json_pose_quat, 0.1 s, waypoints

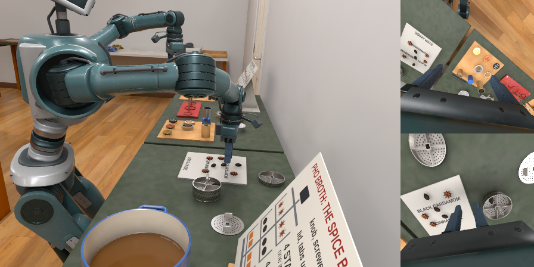R 501 -189 103, 0 -1 -100, -52 -85 1, 26. L 424 240 310, 0 0 -100, 0 100 0, 110. Base. Camera 100 -1020 531, 32 88 -36, 95 -32 4
{"right": {"position": [0.501, -0.189, 0.103], "rotation": [0.003, 0.963, -0.270, 0.000], "gripper": 0.026}, "left": {"position": [0.424, 0.240, 0.310], "rotation": [0.000, 0.000, 1.000, 0.000], "gripper": 0.110}, "base": [0.000, 0.000, 0.000]}

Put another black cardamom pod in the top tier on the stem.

{"right": {"position": [0.534, -0.151, 0.087], "rotation": [0.003, 0.967, -0.254, 0.000]}}
